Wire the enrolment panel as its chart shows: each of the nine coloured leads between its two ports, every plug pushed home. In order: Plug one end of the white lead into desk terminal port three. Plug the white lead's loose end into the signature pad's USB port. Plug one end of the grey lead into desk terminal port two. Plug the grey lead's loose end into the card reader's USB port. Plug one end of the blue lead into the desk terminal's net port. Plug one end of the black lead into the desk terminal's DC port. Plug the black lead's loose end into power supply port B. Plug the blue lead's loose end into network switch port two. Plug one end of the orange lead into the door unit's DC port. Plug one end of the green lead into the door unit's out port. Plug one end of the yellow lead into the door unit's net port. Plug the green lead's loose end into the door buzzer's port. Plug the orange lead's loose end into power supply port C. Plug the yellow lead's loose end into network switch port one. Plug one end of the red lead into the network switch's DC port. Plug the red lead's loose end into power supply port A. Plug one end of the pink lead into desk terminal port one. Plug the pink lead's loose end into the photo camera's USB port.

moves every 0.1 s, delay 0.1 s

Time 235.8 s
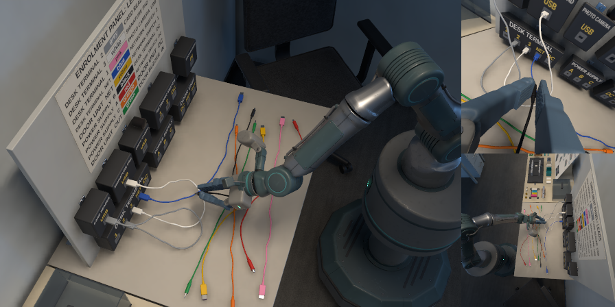C555 R474787421417551523516483597008e592688431

R455516520499510511500
R458516518498508510500
R462516515499506508500
R469513512499504506500
R476510509499502504500
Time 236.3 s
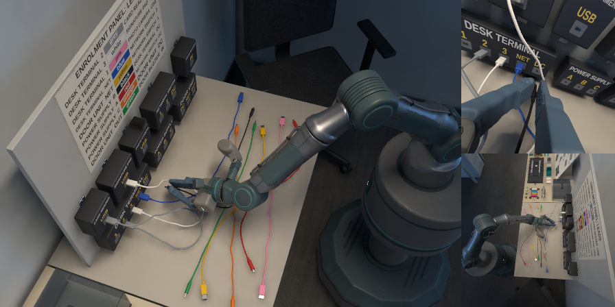C555 R452795430415538536535489593008e573706428

R484505507499501503500
R491501505
R497499502
R499498500
R500498500
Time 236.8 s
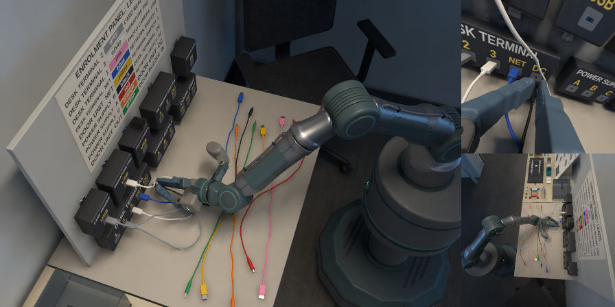C555 R444799433414534538537492592008e567713429

hold
hold
R512497497
R524496493
R535497488
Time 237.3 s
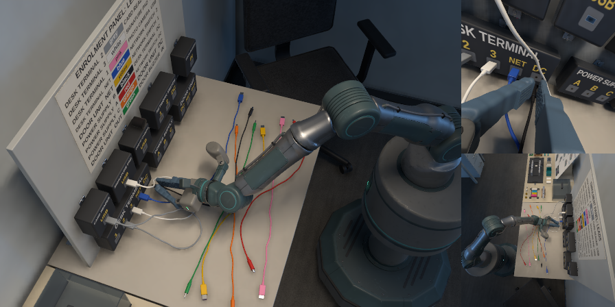C555 R445799433414534538537492592008e567712429

R535501487
R515508493
R490510503
R475507510
R474498511
